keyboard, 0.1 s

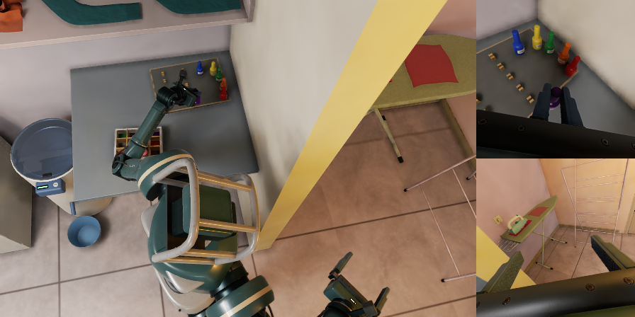R 387 949 123, 65 33 68, 71 5 -71, 110. L -93 1292 898, 46 67 58, 78 0 -63, 16. Base. Camera 1433, 6 91 42, 100 -6 0

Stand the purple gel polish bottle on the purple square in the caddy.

L> a19 s16 x6
